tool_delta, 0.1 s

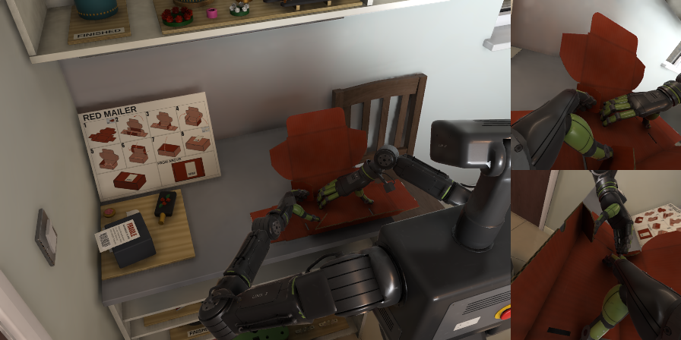R 260 1016 952, -2 100 3, -100 -2 -9, 96, tips 15 -37 106, 21 129 107, 4 130 108, -12 131 104, -31 124 84. L 140 970 914, 83 50 26, 26 8 -96, 88, tips 16 5 124, 21 -99 125, 4 -98 126, -13 -99 122, -28 -99 105. Base. Camera 1794, -2 66 75, 100 3 0

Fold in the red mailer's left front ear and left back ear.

R504494516507502499500t500502502i499500500m502484509r500499501l500501499 L489499476500500500501t500501500i500500500m500499499r500500500l500500500 B500500500
